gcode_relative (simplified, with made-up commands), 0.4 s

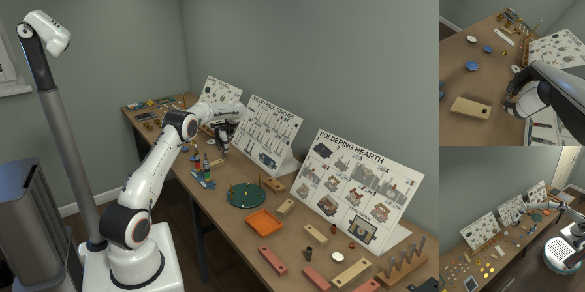R 552 613 52, 1 1 -100, -8 100 1, 30, tips 22 41 177, 33 92 178, 9 92 178, -14 57 94, -31 55 85. Base. Camera 153 -734 827, 24 85 -48, 95 -30 -7

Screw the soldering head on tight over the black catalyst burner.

G91 G1 X0.1 Y-0.7 Z-4.7 A0.0 B0.0 C0.0 S29.8
